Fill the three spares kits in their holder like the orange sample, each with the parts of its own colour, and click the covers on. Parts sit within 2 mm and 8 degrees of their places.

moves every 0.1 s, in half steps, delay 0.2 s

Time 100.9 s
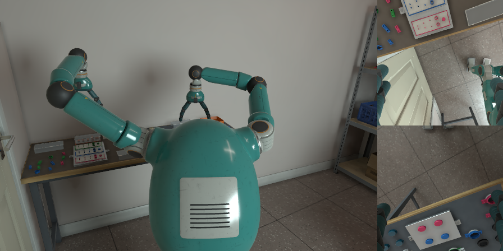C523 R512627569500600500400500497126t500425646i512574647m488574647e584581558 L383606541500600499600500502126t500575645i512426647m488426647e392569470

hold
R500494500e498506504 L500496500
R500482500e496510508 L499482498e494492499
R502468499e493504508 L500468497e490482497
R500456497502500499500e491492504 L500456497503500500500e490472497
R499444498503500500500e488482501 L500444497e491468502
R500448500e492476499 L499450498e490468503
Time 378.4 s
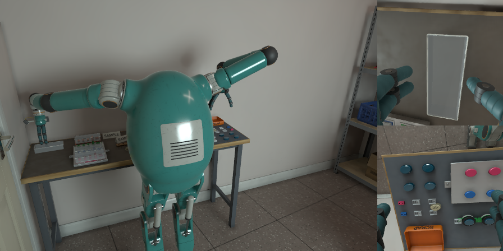C523 R555632636501600500406501465126t500425646i512574647m488574647e602549585 L298672594507598483463518591070t500544645i512457647m488457647e342600549

L507504506
L513508510500498500500
L516516511
L515524509500498500500
L511528506
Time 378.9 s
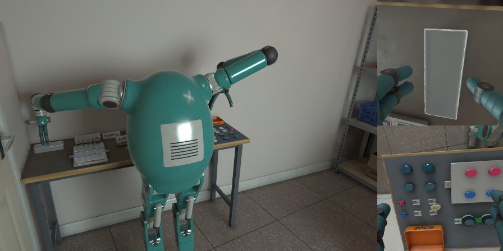C523 R555632636501600500406501465126t500425646i512574647m488574647e602549585 L300674595507598484463518591070t500544645i512457647m488457647e342601549

L504528505
L501526502
L500520500
hold
L500504500
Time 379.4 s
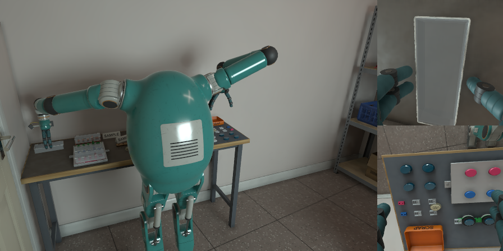C523 R555633636501600500406501465126t500425646i512574647m488574647e602549585 L302681596507598484462518591070t500544645i512457647m488457647e344605551

Lt500495500i500504500m500504500
Li500505500m500505500
Lt500495500i500505500
Lt500495500i500505500m500505500
Lt500495500i500505500m500505500
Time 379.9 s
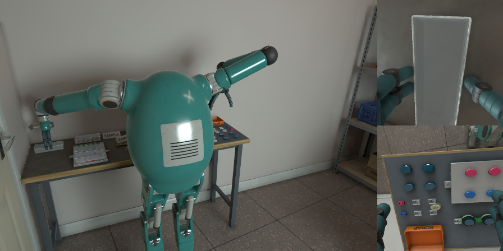C523 R555632636501600500406501465126t500425646i512574647m488574647e602549585 L302682596507598484462518591062t500540645i512460647m488460647e344605551

Lt500495500i500505500m500505500
Lt500500501i500501500m500501500
Lt500495499i500503499m500504499
Lt500489498i500507499m500507499
Lt500485497i500510498m500510498
L500498500
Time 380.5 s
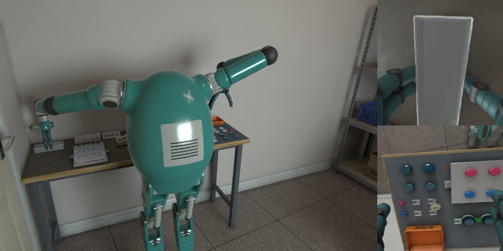C523 R555632636501600500406501465126t500425646i512574647m488574647e602549585 L302682596507598484462518591056t500537646i512464647m488464647e344605551

L500494500t500486497i500511498m500512498
L500488500
L500482500
L500478500
L500484500
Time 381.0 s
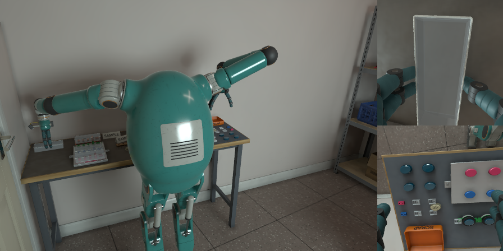C523 R555632636501600500406501465126t500425646i512574647m488574647e602549585 L302680596507598484462518591052t500535645i512465646m488465646e344605550

hold
hold
hold
L504486500
L512474501
L531466502
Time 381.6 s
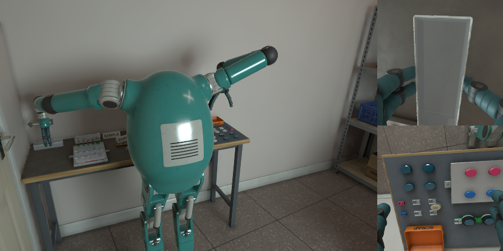C523 R555632636501600500406501465126t500425646i512574647m488574647e602549585 L302678596507598484462518591052t500535645i512465646m488465646e343603549

L554464503
L573468503500502500500
L587480503
L592490505500502500500
L595496507
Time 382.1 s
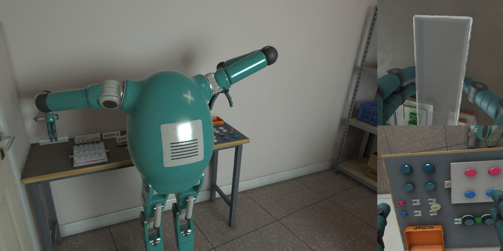C523 R555632636501600500406501465126t500425646i512574647m488574647e602549585 L313669597506598484463518591052t500535645i512465646m488465646e340598540

L595498508
L593500507502502499500
L593506507
L590510506499502498500
L574516505
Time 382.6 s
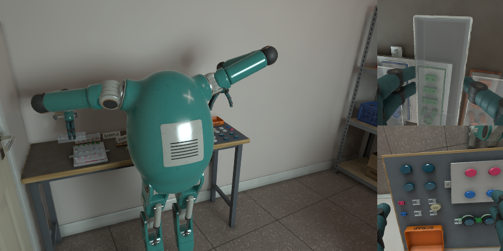C523 R555633636501600500406501465126t500425646i512574647m488574647e602549585 L339668599506599484464517592052t500535645i512465646m488465646e339597535

L554520505
L530524504
L512522501
L502514499
hold
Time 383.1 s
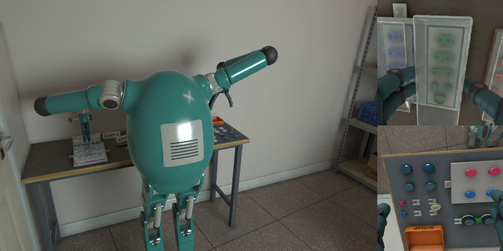C523 R555633636501600500406501465126t500425646i512574647m488574647e602549585 L357672600506598484465517592053t500535645i512465646m488465646e340602538

hold
hold
L500502500t500482496i500513498m500513498
L500504500t500481495m500514497
L500508500500502500500i500514498
L502508499
